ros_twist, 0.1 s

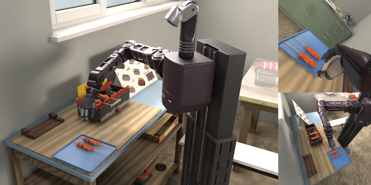R 405 -270 127, -2 -1 -100, 74 67 -2, 32, tips 12 17 104, 20 62 105, 6 62 105, -8 34 56, -18 33 50. Base. Camera 614 998 844, -31 -85 -41, -94 34 2

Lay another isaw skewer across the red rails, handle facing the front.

twist: {linear: {x: 0.080, y: 0.173, z: -0.086}, angular: {x: 0.00, y: 0.00, z: 0.00}}
gripper: {position: 0.032}
thumb: {thumb_x: 0.000, thumb_y: 0.000, thumb_z: 0.000}
index: {index_x: 0.000, index_y: 0.000, index_z: 0.000}
middle: {middle_x: 0.000, middle_y: 0.000, middle_z: 0.000}
ring: {ring_x: 0.000, ring_y: 0.000, ring_z: 0.000}
little: {little_x: 0.000, little_y: 0.000, little_z: 0.000}
cmd_vel: {linear: {x: 0.000, y: 0.000}, angular: {z: 0.00}}
